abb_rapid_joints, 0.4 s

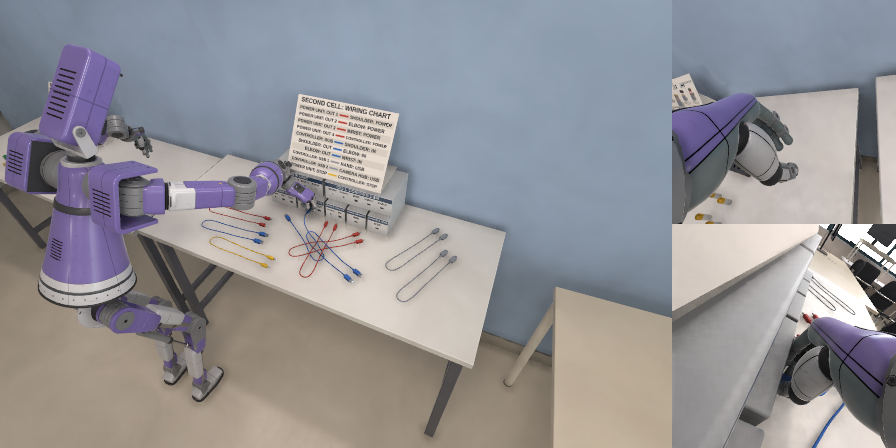R joints 87 39 -85 56 40 -82 120, 590 -425 42, 11 -5 -99, -1 -100 5, 9, tips 9 37 123, 22 60 125, 6 61 125, -10 43 56. L joints 75 71 -58 126 41 -89 91, 468 310 197, 8 -7 -99, -78 -62 -2, 25, tips 15 -27 124, 24 -67 125, 7 -67 125, -10 -41 66. Torso joints 467. Base. Camera -433 -1103 1113, 64 34 -69, 45 -89 -3
T_ROB_R: MoveAbsJ [86.8,39.1,-84.7,56.2,39.6,-82.2,120.2], vmax, fine, tool0;
T_ROB_R: g_MoveTo 8.6;
T_ROB_R: Set_thumb [9.3,36.7,123.2];
T_ROB_R: Set_index [22.3,59.6,125.1];
T_ROB_R: Set_middle [6.0,60.9,124.9];
T_ROB_R: Set_ring [-10.1,42.9,55.9];
T_ROB_L: MoveAbsJ [75.0,70.6,-58.1,126.2,40.9,-89.0,91.2], vmax, fine, tool0;
T_ROB_L: g_MoveTo 24.8;
T_ROB_L: Set_thumb [15.1,-27.1,124.3];
T_ROB_L: Set_index [23.8,-66.9,125.3];
T_ROB_L: Set_middle [6.5,-67.1,125.2];
T_ROB_L: Set_ring [-10.1,-40.6,66.0];
Set_torso [467.2];
Set_base [0.0,0.0,0.0];

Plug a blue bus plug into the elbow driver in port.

T_ROB_R: MoveAbsJ [86.7,37.0,-84.4,51.5,39.3,-79.3,118.5], vmax, fine, tool0;
T_ROB_R: g_MoveTo 0.0;
T_ROB_R: Set_thumb [19.0,66.7,109.2];
T_ROB_R: Set_index [21.0,44.5,118.8];
T_ROB_R: Set_middle [5.3,45.7,117.6];
T_ROB_R: Set_ring [-10.1,42.1,56.4];
T_ROB_L: MoveAbsJ [75.0,70.0,-58.3,125.5,40.8,-89.1,90.9], vmax, fine, tool0;
T_ROB_L: g_MoveTo 25.2;
T_ROB_L: Set_thumb [15.2,-26.6,124.3];
T_ROB_L: Set_index [23.8,-67.3,125.4];
T_ROB_L: Set_middle [6.8,-66.6,125.4];
T_ROB_L: Set_ring [-10.1,-40.6,65.8];
Set_base [0.1,-0.2,0.0];
